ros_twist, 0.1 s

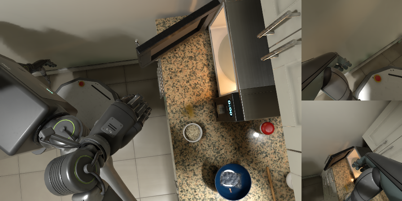R 238 -363 1437, 0 0 -100, 100 0 0, 114, tips 18 -13 147, 25 124 148, 5 125 149, -15 125 145, -33 123 122. L 124 292 489, -13 -47 -87, -76 -51 39, 114, tips 18 13 147, 25 -124 148, 5 -125 149, -15 -125 145, -33 -123 122. Camera 286 -434 2098, 6 5 -100, 61 -79 0

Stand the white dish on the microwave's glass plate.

right_twist: {linear: {x: 0.077, y: -0.010, z: -0.030}, angular: {x: 0.05, y: 0.09, z: -0.09}}
right_gripper: {position: 0.114}
right_thumb: {thumb_x: 0.000, thumb_y: 0.000, thumb_z: 0.000}
right_index: {index_x: 0.000, index_y: 0.000, index_z: 0.000}
right_middle: {middle_x: 0.000, middle_y: 0.000, middle_z: 0.000}
right_ring: {ring_x: 0.000, ring_y: 0.000, ring_z: 0.000}
right_little: {little_x: 0.000, little_y: 0.000, little_z: 0.000}
left_twist: {linear: {x: 0.001, y: 0.000, z: 0.000}, angular: {x: 0.00, y: 0.00, z: 0.00}}
left_gripper: {position: 0.114}
left_thumb: {thumb_x: 0.000, thumb_y: 0.000, thumb_z: 0.000}
left_index: {index_x: 0.000, index_y: 0.000, index_z: 0.000}
left_middle: {middle_x: 0.000, middle_y: 0.000, middle_z: 0.000}
left_ring: {ring_x: 0.000, ring_y: 0.000, ring_z: 0.000}
left_little: {little_x: 0.000, little_y: 0.000, little_z: 0.000}
